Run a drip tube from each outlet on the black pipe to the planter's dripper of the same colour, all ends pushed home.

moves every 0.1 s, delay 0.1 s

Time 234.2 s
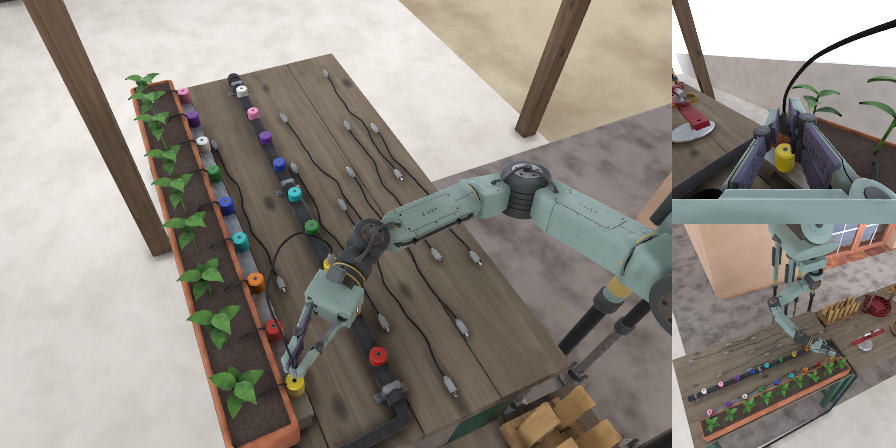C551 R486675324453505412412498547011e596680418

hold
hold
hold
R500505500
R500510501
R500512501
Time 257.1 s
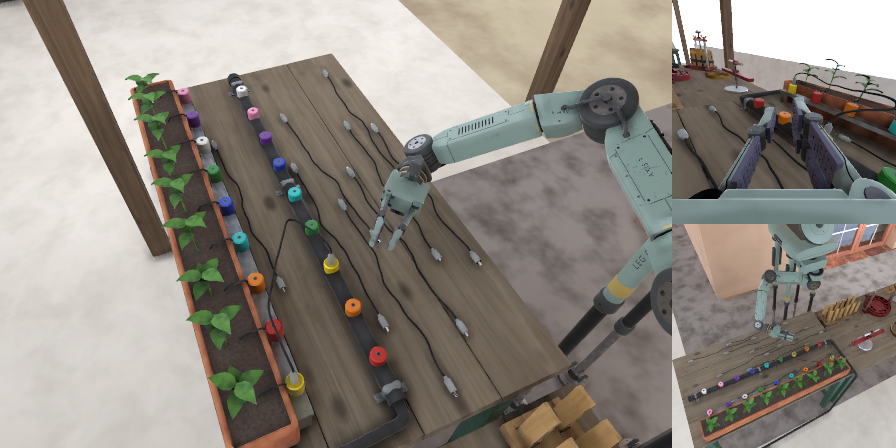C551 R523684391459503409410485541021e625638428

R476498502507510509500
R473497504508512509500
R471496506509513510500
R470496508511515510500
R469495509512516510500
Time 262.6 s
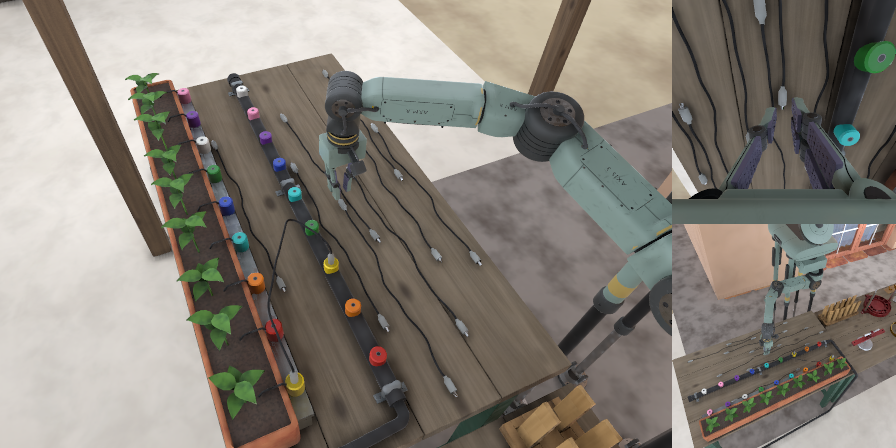C551 R503695435498600504409500458019e594637416

R502505495
R504511490499501499500
R504516488499502499500
R504521490
R503521494
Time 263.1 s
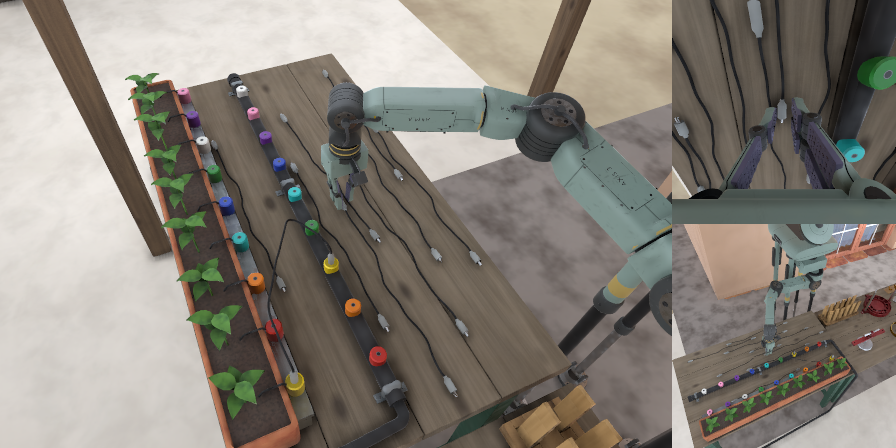C551 R505700431499600504409500460019e595639417

R501516497
R500509498
R500504500
R500503500
hold
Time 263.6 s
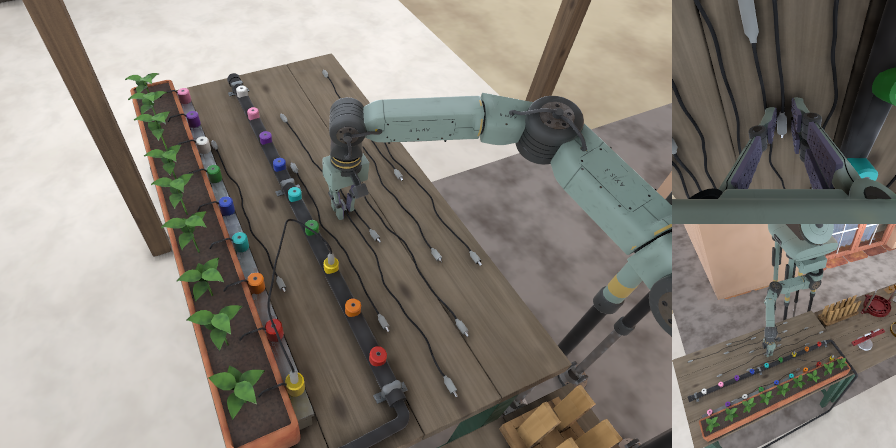C551 R505706430499600504408500460019e596641418

hold
R500502500500500500481
hold
hold
hold
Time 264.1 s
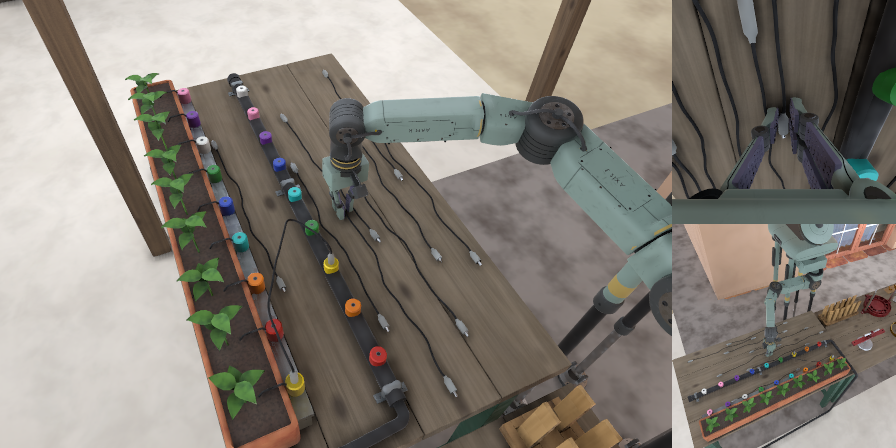C551 R505706430499600504408500460013e596642418

hold
hold
hold
hold
R500499500
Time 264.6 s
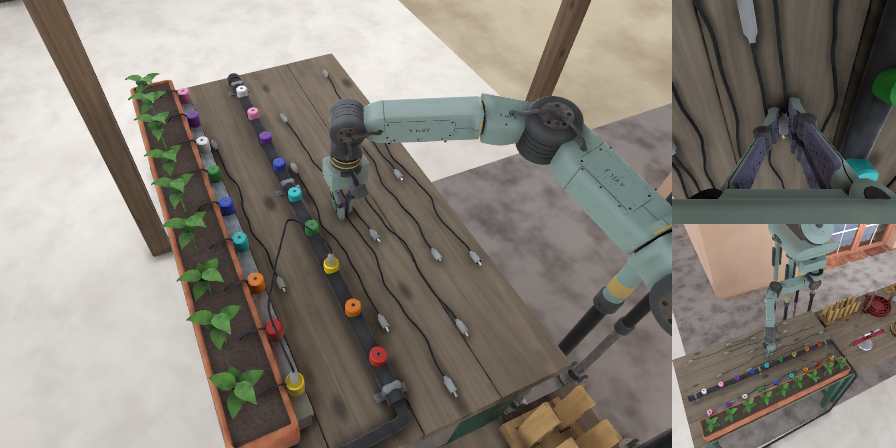C551 R505706430499600504408500460011e596642418

R500492500
R500481498
R499463492500502500500
R497449486499506500500
R494441476497517502500
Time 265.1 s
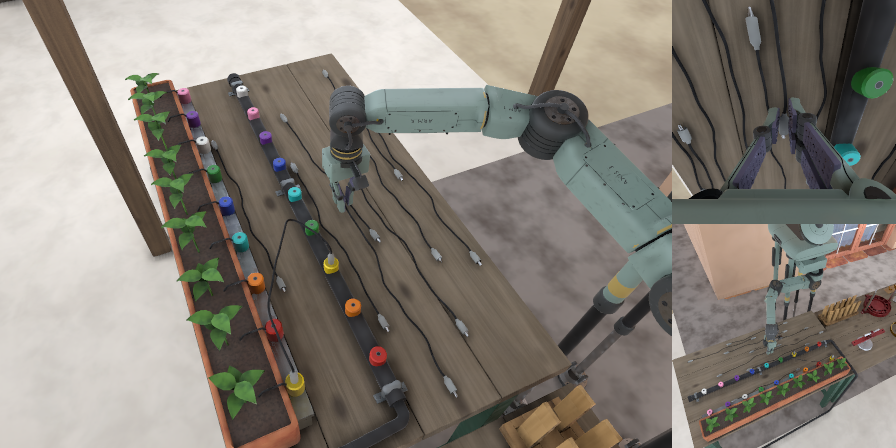C551 R505696428499600504408500462011e596638418

R492441468492527506500
R491449464481532513500
R491459465469533520500
R491468467459531524500
R490473468455527524500
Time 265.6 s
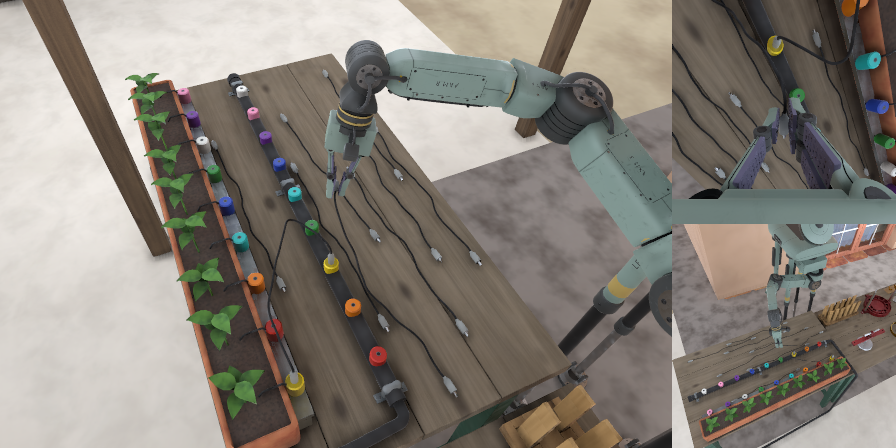C551 R501670411475594479403477513011e602629418

R491477471454520522500e543552527
R492480474457515520500e536556520
R495485482467510515500
R497491489478505510500
R498496495489502506500
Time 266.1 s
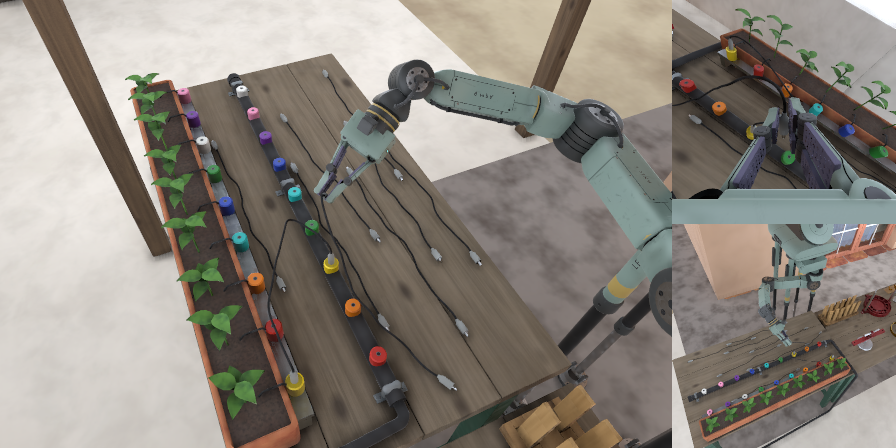C551 R497660399440554441421473556011e621651429

R499500498
hold
hold
hold
hold
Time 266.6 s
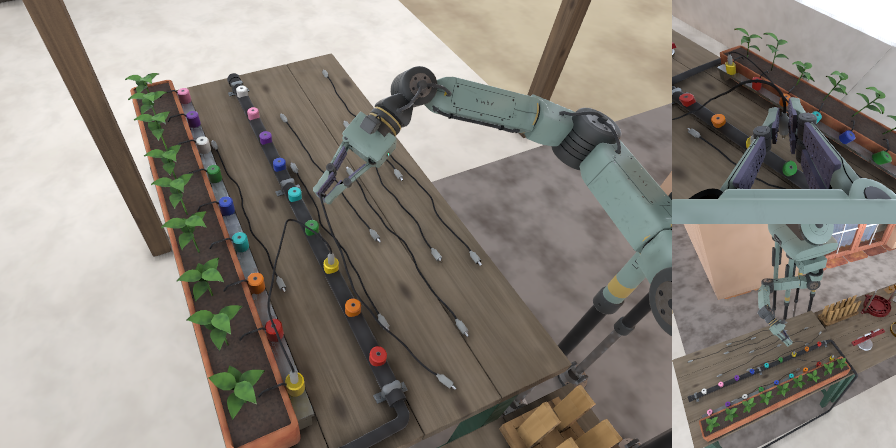C551 R497659398436545438424475560011e623657430

R500501500
hold
hold
hold
R500500499
R499500495499499500500
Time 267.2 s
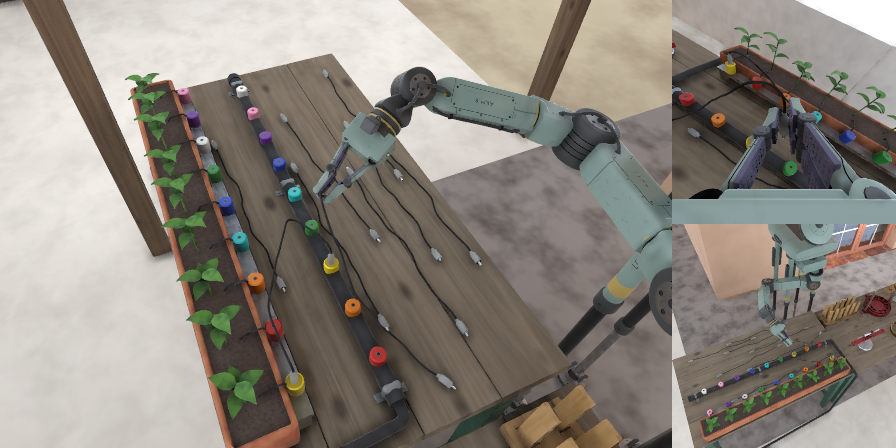C551 R497659398436545438424475560011e623657430

R499499488498497500500e497495499
R498498479497494500500e494490499
R498496471496492501500e493487498
R498494463495491501500e491484497
R498497460494491501500e491482496
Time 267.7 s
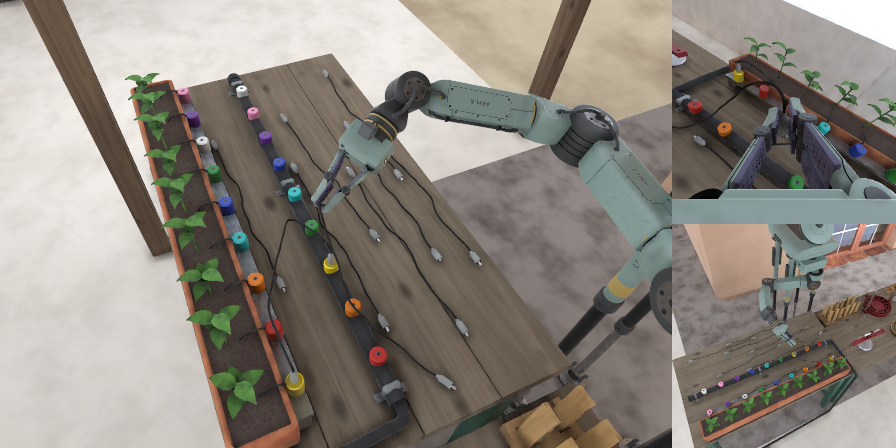C551 R496658390441542431420476555011e620653429

R497494457493491500500e488476494
R496493458491492500500e489474493
R495494458491494500500e489473492
R493496462490497501500e489472491
R491498467490500501500e490472490
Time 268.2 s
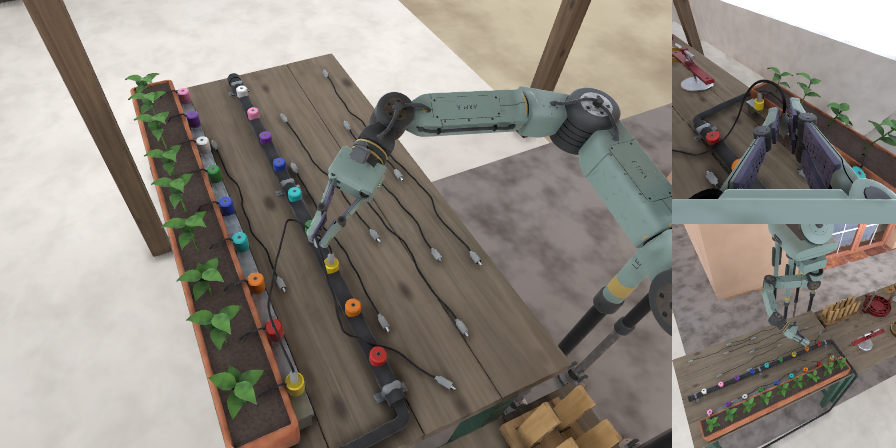C551 R494656369451532419413483546011e614642426

R489502473489503500500e492478491
R487505478490506500500e492483492
R486510483490508500500e492490494
R485513488491509501500e493496496
R486517493491510501500e493503498
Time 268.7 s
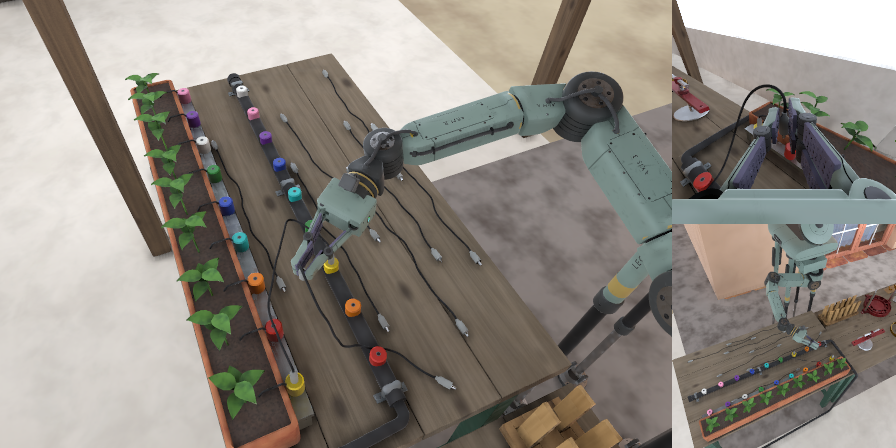C551 R489657356447519417415489552011e609631422

R487519497492510501500e494508500
R489520499493509501500e495513502
R491518499495507501500e496515503
R493516500496506501500e497515503
R495513501497505501500e499513503
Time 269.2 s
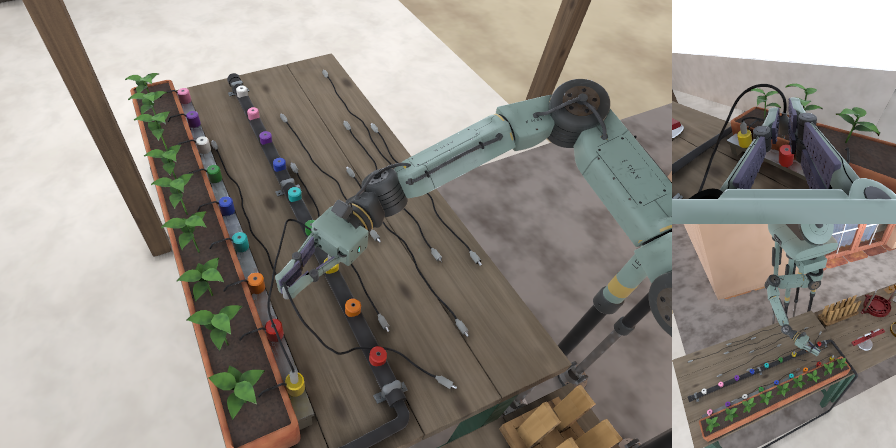C551 R482667353433506426425497567011e606636422

R497509501e499510502
R499504501499501500500e500504501
hold
hold
hold
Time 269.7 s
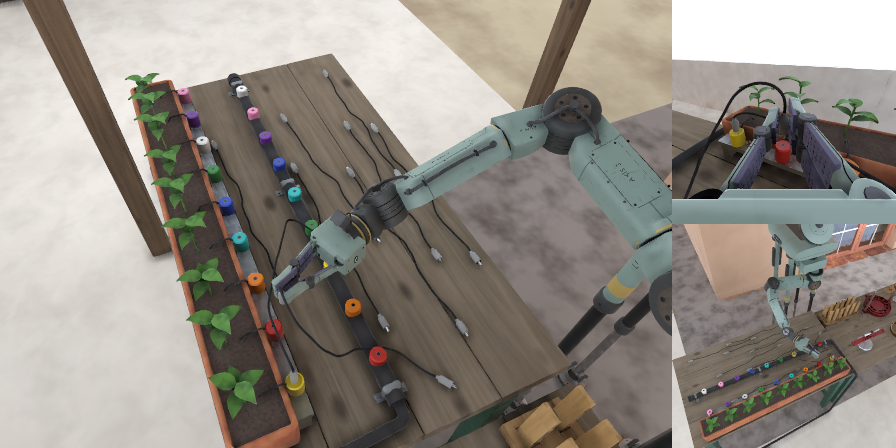C551 R481671354430503429429498570011e606640423

hold
hold
hold
R500499500
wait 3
R502509501
R503518503
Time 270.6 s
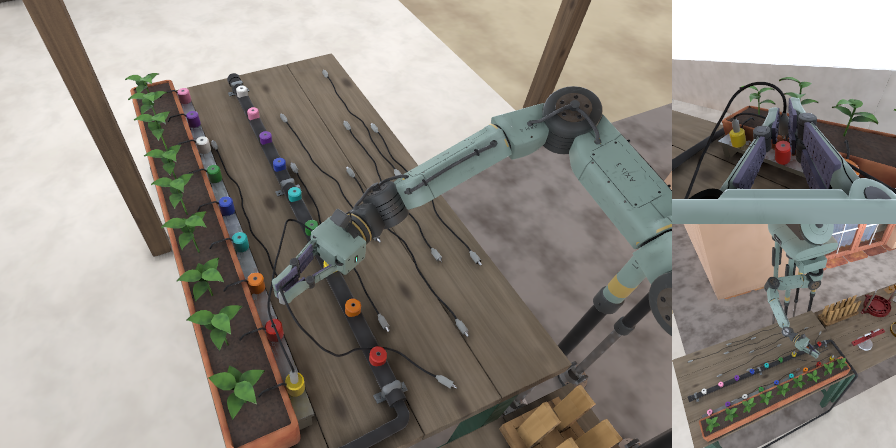C551 R481670354430503429429498570011e606640423

R503522503
R501519501e497513501
R497513496e495507499
R492508492e491506497
R489503489e487505495
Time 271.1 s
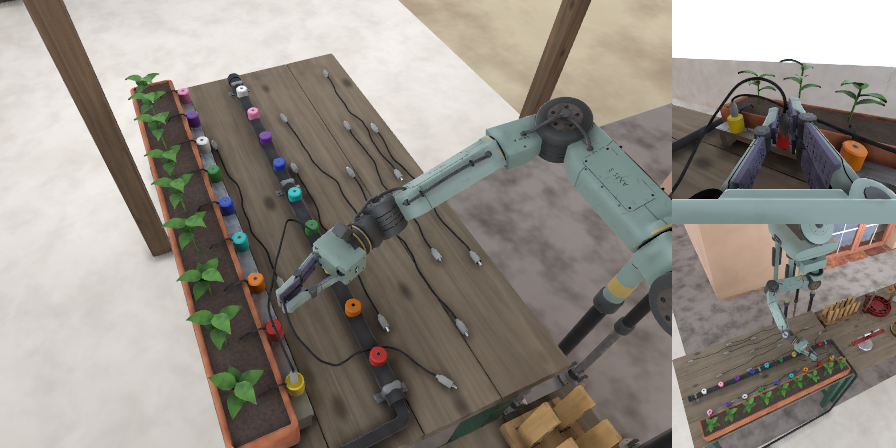C551 R481679354430503428428498570011e605646424

R488500488e488504495
R490499490e491503496
R493500493e493503497
R496500497e495503498
R498500499e500501500
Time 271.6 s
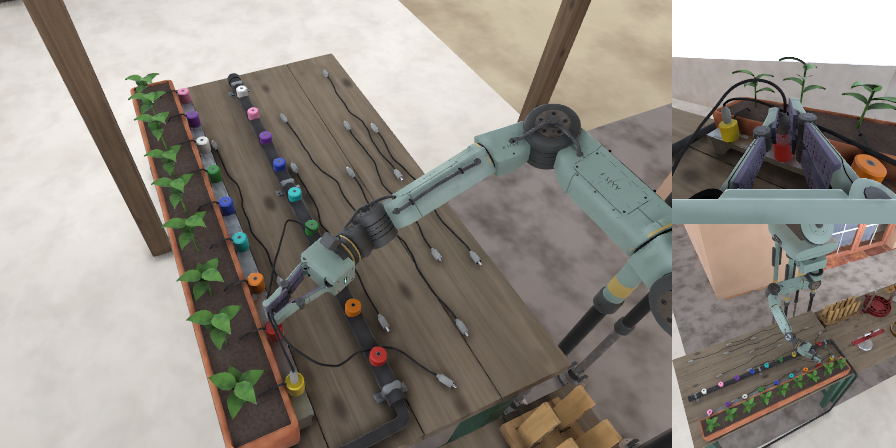C551 R476680349430503429428498570011e600648421

R500501500
hold
R500504500
R500508500501500499500
R500512500
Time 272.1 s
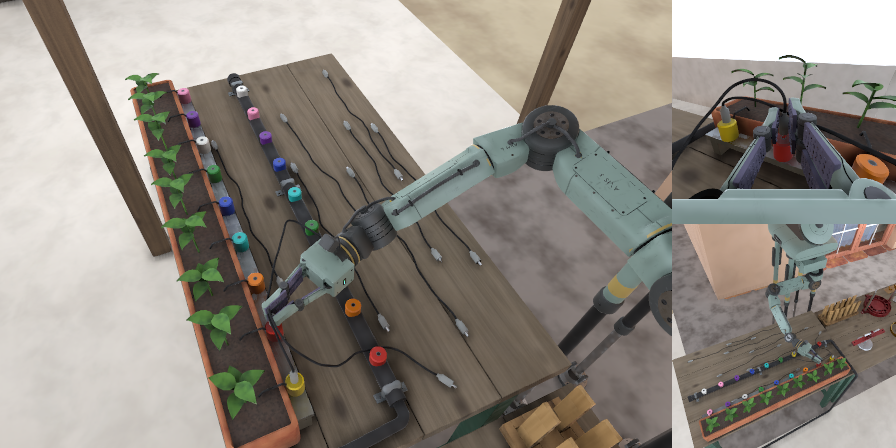C551 R476681349430503429429498570011e599649421

R500515500502500498500
R499519499503500497500
R499522499503501496500e497497498
R499524499503501495500e497497498
R499521499
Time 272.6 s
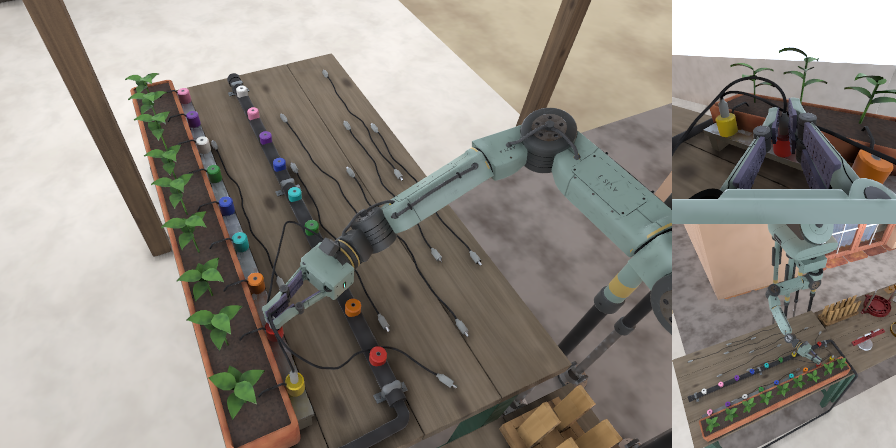C551 R476683349430503429429498570011e598650421

R499522499
hold
hold
R499513500502500497500
R500505501500500499500
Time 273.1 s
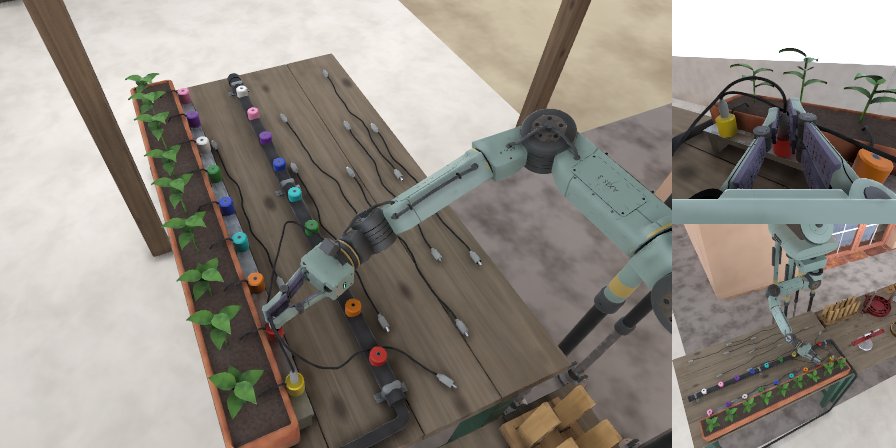C551 R476683349430503429429498570011e598651421

R500502500
R500499500500500499500
hold
hold
R500499500500500500510
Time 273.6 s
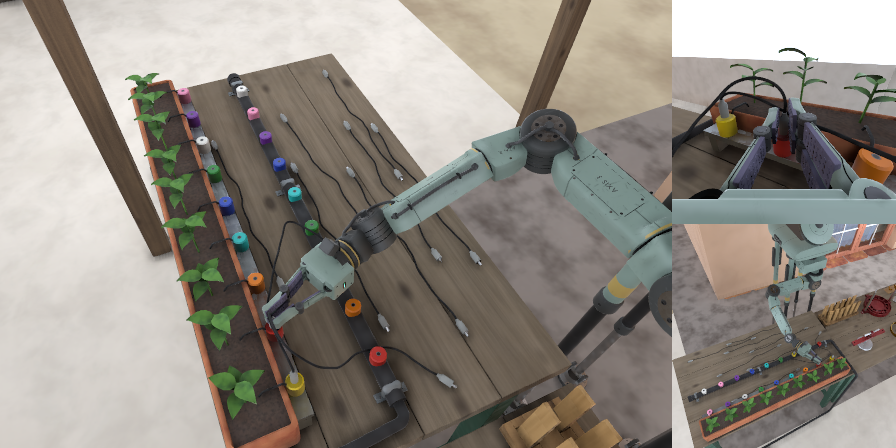C551 R476683349430503429429498570011e599651422

R500499500500500500509
hold
hold
R501500501
R504500503
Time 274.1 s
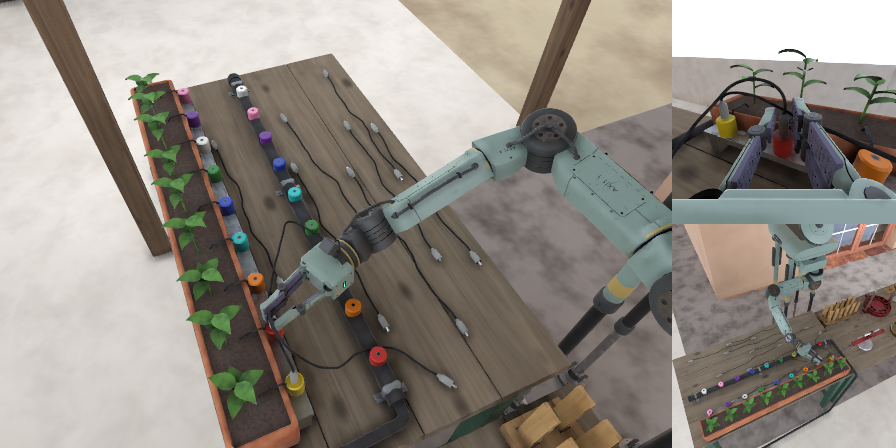C551 R476682349430503429429498570020e599650421

R507497507
R511488511
R513477513e515479504
R512467512e516470502
R510461510e514466499
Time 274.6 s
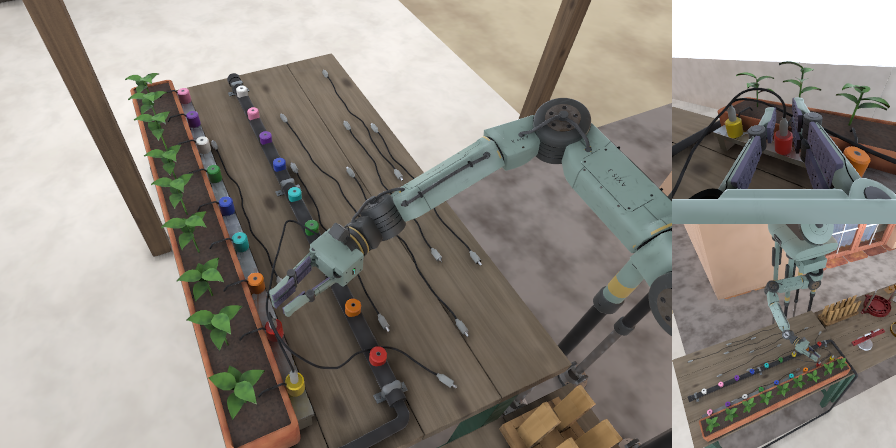C551 R481676353430503429429498570020e604646423

R510462509e515467498
R510469510e514474498
R510479511e514483500
R509491509e511492501
R505499505e506498501
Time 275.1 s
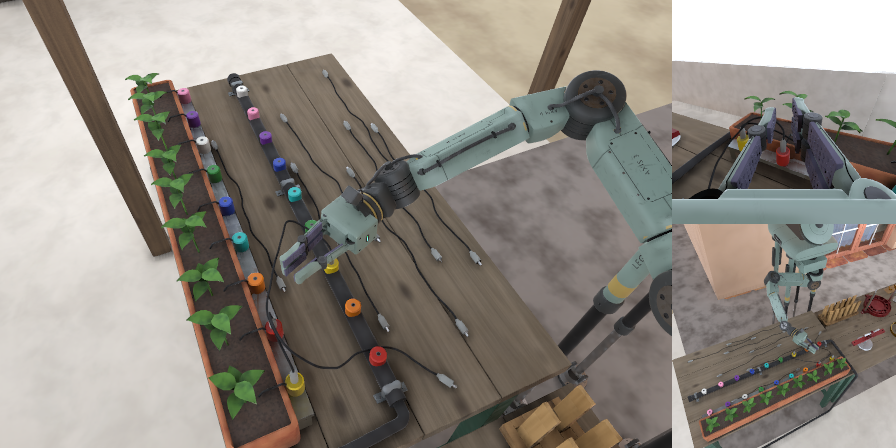C551 R485661358430504429429498570020e612631423

Re502501501
hold
hold
R504502502495496498500
R509504504490491494500e493496496
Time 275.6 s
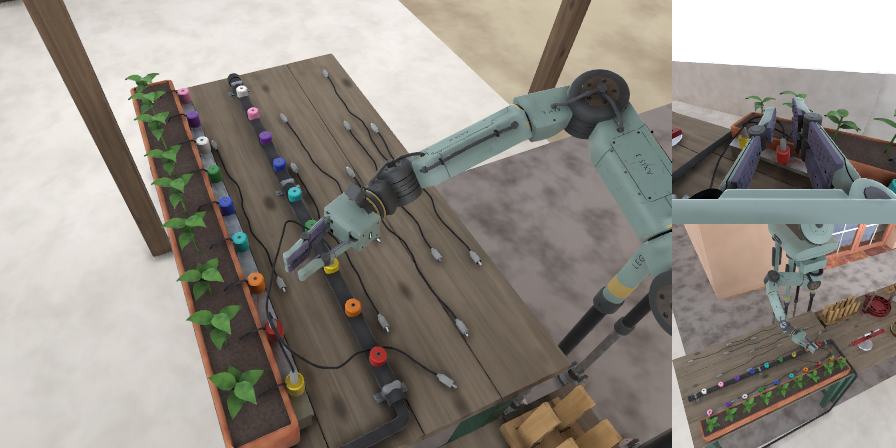C551 R487661359430503429429499570020e613631423

R517507509482482487500e486497494
R526509513475474480500e479505494
R538513520472466473500e477525499
R546515523474461470500
R549515525479461469500
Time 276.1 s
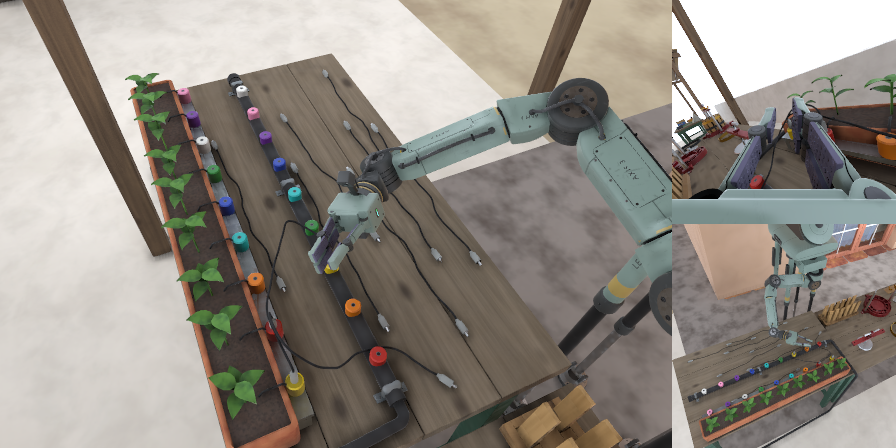C551 R500665366463489408415544529020e606634422

R548513525484463471500e480536497
R538509519491471479500e488533499
R526507514495480486500e494530501
R512503506498490493500
hold
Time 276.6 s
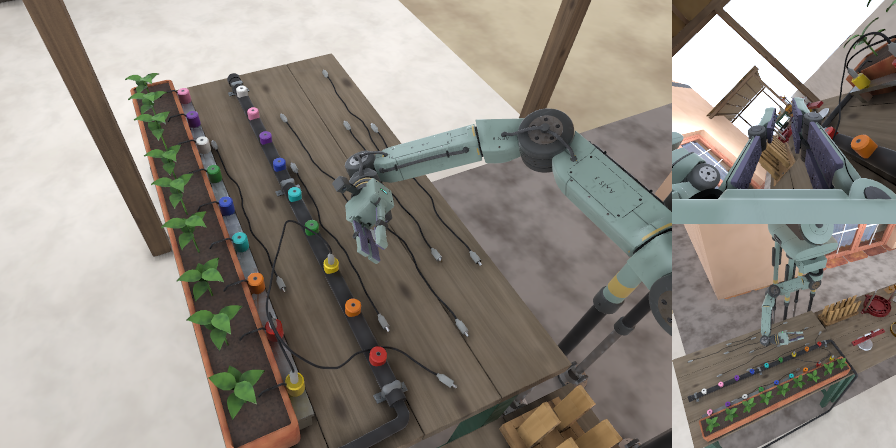C551 R518670376504476403437575479020e599650421

hold
hold
hold
R501500499500499499500
R503501495501497498500
R505502490503495495500e498498499
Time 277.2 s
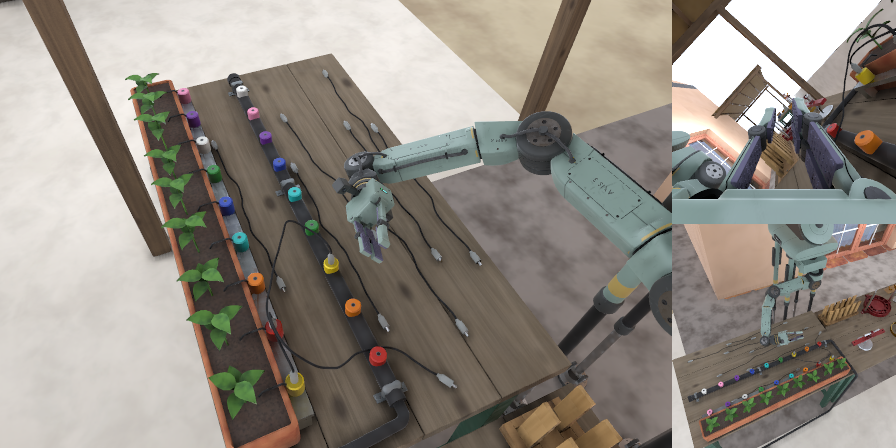C551 R519670376505476403439576478020e599652421

R507503484505492492500e499499499
R510504480507490489500e498498499
R513506475509488486500e496496498
R516508472512486483500e497497498
R519508470514485482500e496498498
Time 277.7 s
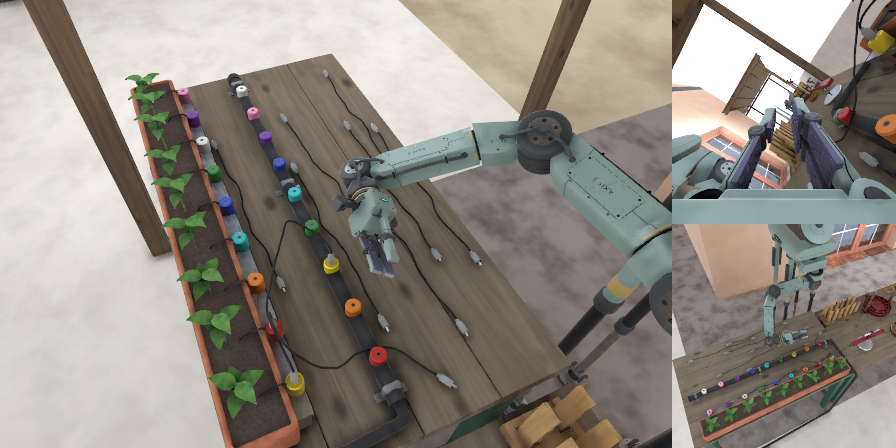C551 R523672367517484403455586478020e598651421

R523509467518483481500e495496497
R525511467521483480500e494494496
R527513467525484480500e495492496
R529515469528485481500e495493496
R530515472531487483500e494494496
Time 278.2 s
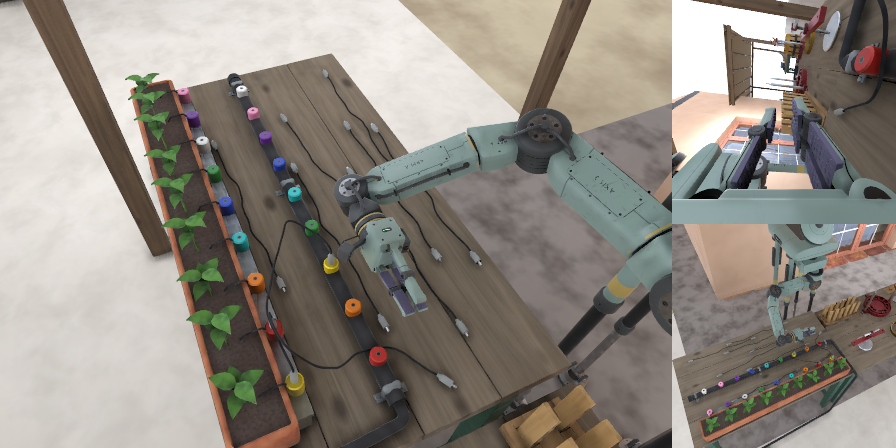C551 R535677351541505409491600502020e595648419

R530517474534488484500e493494495
R528518478536491487500e494493495
R526518482538494490500e494493495
R523518485540498494500e496492496
R519517488540501497500e496492496
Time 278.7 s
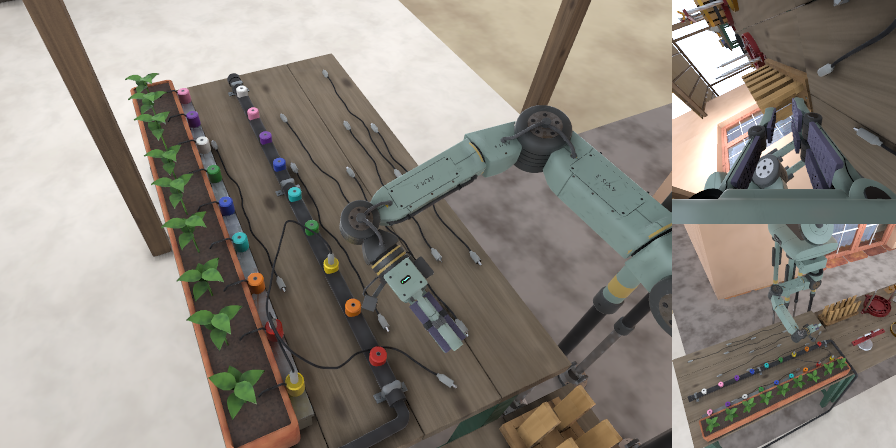C551 R550686338562540433510581558020e592645417

R514516491538504501500e495491495
R509515493536507505500e495492495
R505513494532509509500e496493496
R501511495530511511500e496494496
R498507496526513513500e496495496
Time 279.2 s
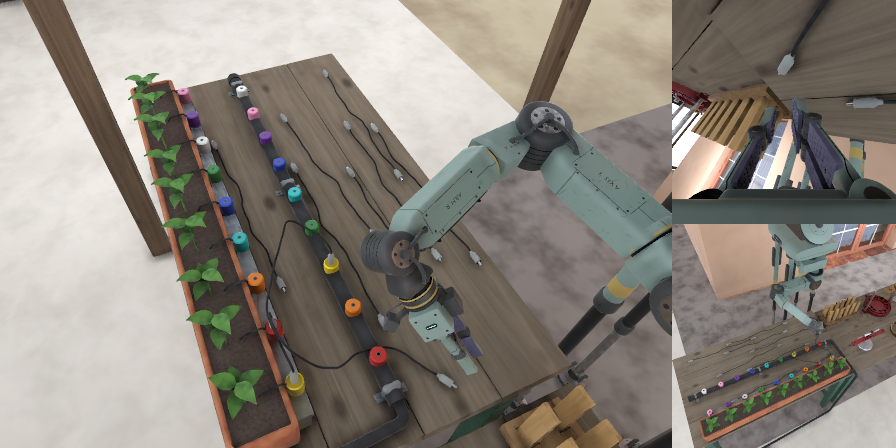C551 R556694334557573463515534593020e590641414

R495505495522514515500e497494496
R493502495518513516500e497494496
R492500494515513516500e497496497
R492498495511512515500e498495497
R492497494508511514500e498496497
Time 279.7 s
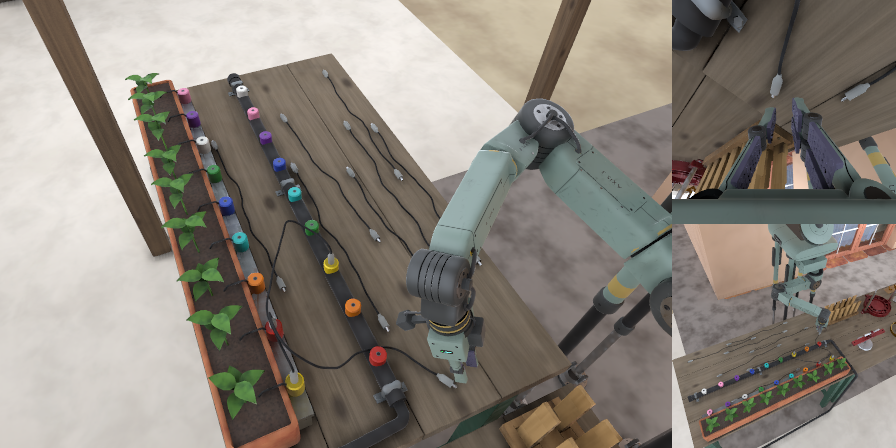C551 R554696331528596490535500594020e588639412

R493497495506510512500e498498498
R494497495504508510500e498498498
R495497496503506508500e499498499
R497498497502504506500e499499499
R498499499
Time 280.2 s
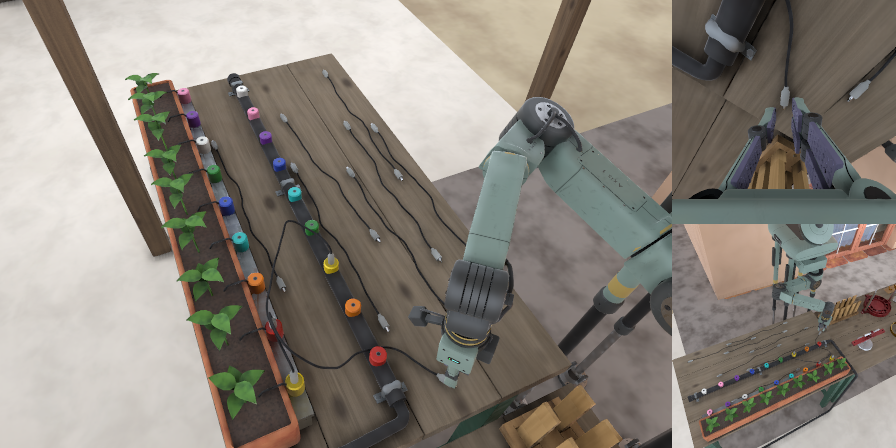C551 R550695329506600497550499587020e587637411

hold
R500500500
hold
hold
R498502502
R496505504500501500500
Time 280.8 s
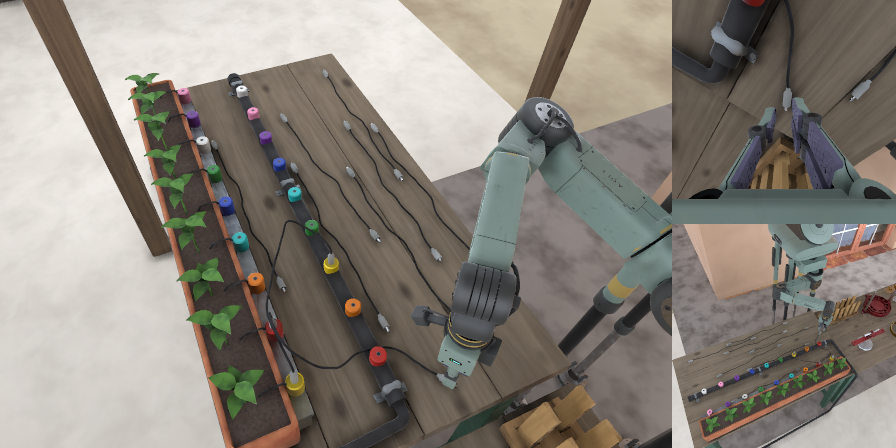C551 R550695328504600498551500586020e587637411

R494511507500504500500
R493516509500506500500
R494521508500506500500
R496522505500504500500
R498517502
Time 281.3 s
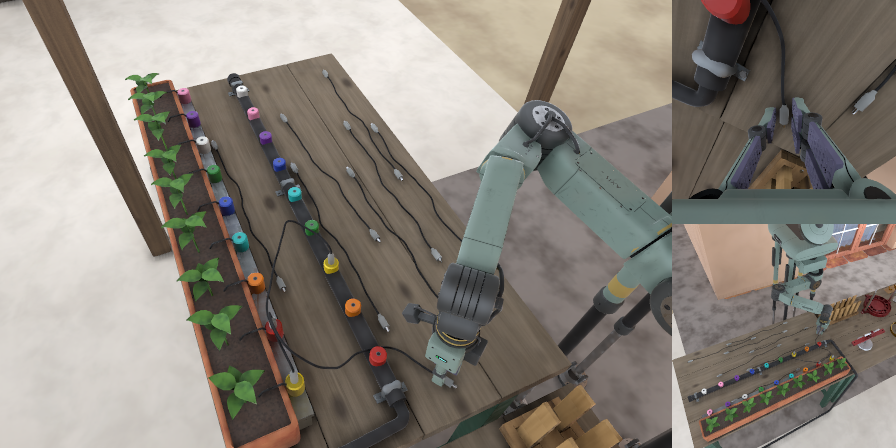C551 R547702332504600498557500582020e588640413

R499509501
R500504500
R500502500
hold
R500501500
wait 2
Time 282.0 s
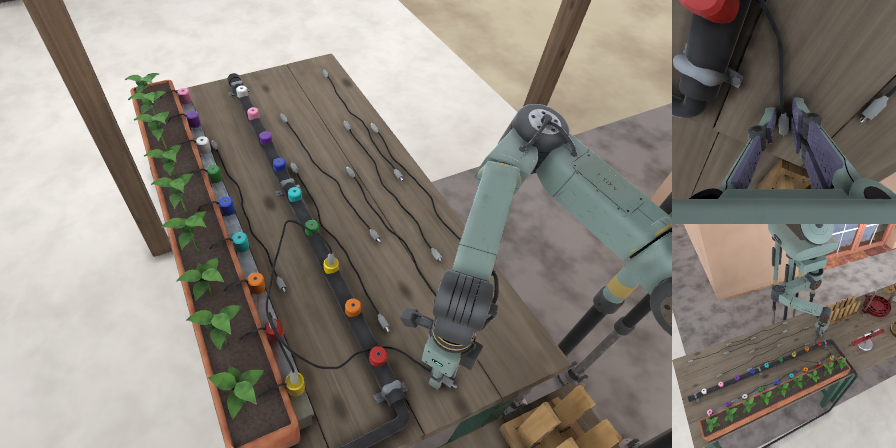C551 R547706332504600498558500582020e587642413

R500501500499500500480
hold
hold
hold
hold
hold
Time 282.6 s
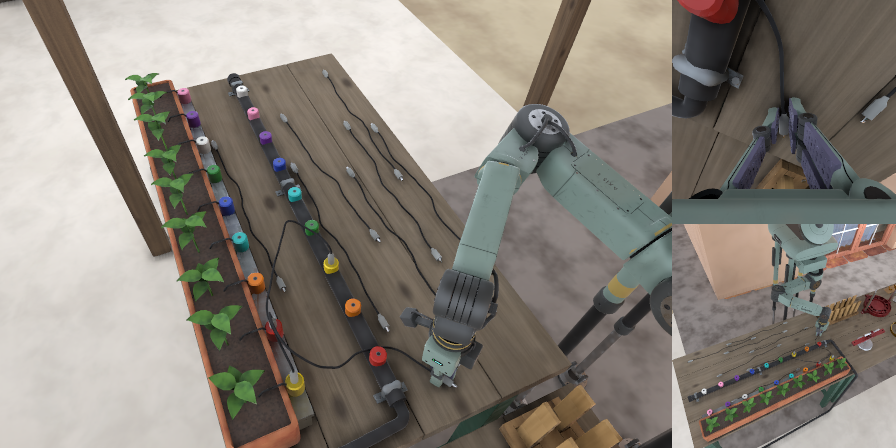C551 R547706332504600497558500582012e588642413

hold
hold
R499496500
R499488500
R495474502501497500500
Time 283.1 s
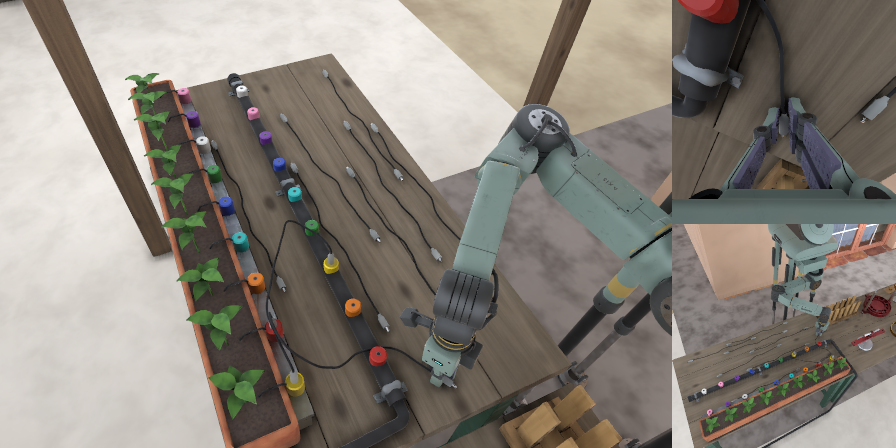C551 R547706332504600497558500582011e588642413

R488459504500491500500
R482456506499477501500
R481465506499461501500
R481476506498449502500
R482484504495446503500e492519499
